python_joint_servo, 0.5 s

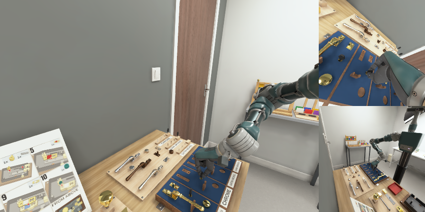R joints 38 64 -87 132 2 -78 98, 373 -193 45, 4 -4 -100, 97 -24 5, 0, tips 15 38 124, 16 53 126, 6 45 63, -10 43 56, -22 42 51. Torso joints 835. Base. Camera 302 313 484, 45 -84 -30, -88 -48 1
arm.servo_j([0.670, 1.114, -1.525, 2.305, 0.030, -1.366, 1.709])
arm.gripper.move(0.000)
arm.move_thumb(0.015, 0.038, 0.124)
arm.move_index(0.016, 0.053, 0.126)
arm.move_middle(0.006, 0.045, 0.063)
arm.move_ring(-0.010, 0.043, 0.056)
arm.move_little(-0.022, 0.042, 0.051)
torso.move(0.835)
base.move(0.000, 0.000, 0.000)

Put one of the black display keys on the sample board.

arm.servo_j([0.664, 1.109, -1.526, 2.292, 0.023, -1.359, 1.713])
arm.move_thumb(0.016, 0.043, 0.122)
arm.move_index(0.017, 0.048, 0.124)
arm.move_little(-0.021, 0.042, 0.051)
